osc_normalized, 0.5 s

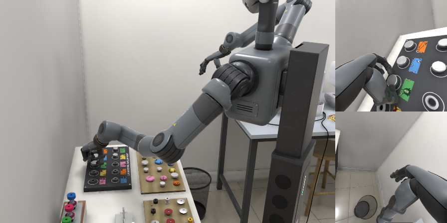R 443 -414 306, 0 0 -100, 100 0 0, 96, tips 17 -13 122, 29 106 123, 6 107 125, -18 107 121. L 650 286 25, 1 0 -100, -100 -8 -1, 14, tips 16 -25 108, 26 -66 109, 6 -45 63, -14 -43 57. Base. Camera -336 1243 818, 50 -78 -37, -84 -54 2

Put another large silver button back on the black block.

[0.000, 0.000, 0.000, 0.000, 0.000, 0.000, -1.00, 0.000, 0.000, 0.000, 0.000, 0.000, 0.000, 0.000, 0.000, 0.000, 0.000, 0.000, 0.000, 0.000, 0.000, 0.009, 0.000, 0.000, 0.000, 0.59, -0.009, 0.064, 0.012, 0.004, -0.063, 0.015, 0.000, 0.000, 0.000, 0.000, 0.000, 0.000, 0.000, 0.000, 0.000]
